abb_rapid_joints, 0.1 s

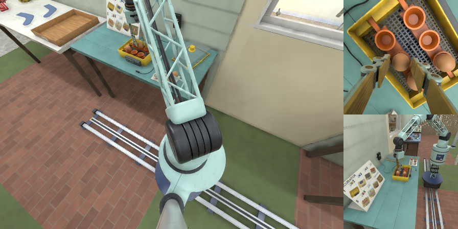R joints 40 57 69 0 55 4, 775 -633 97, 0 0 -100, 70 71 0, 53. Torso joints 164. Base. Camera 13 153 735, 24 -43 -87, -87 -50 0
MoveAbsJ [40.3,56.7,68.6,-0.1,54.7,4.2], vmax, fine, tool0;
g_MoveTo 53.3;
Set_torso [163.6];
Set_base [0.0,0.0,0.0];

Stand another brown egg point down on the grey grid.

MoveAbsJ [40.3,54.6,68.2,-0.1,57.3,4.2], vmax, fine, tool0;
Set_base [-0.1,0.0,0.0];
